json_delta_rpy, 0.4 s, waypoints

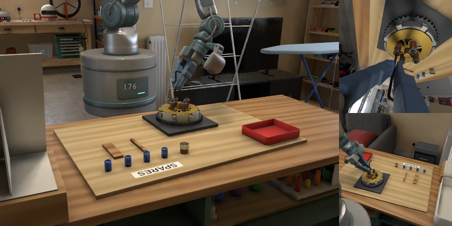R 462 40 143, 9 -61 -79, 99 14 0, 4. Base. Camera 1462 -563 431, -82 47 -32, 49 87 1

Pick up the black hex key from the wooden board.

{"arm": {"position": {"x": -0.3, "y": 0.0, "z": -6.1}, "grip": 0.00}, "base": {"forward": 0.0, "left": 0.1, "turn_left": 0.0}}
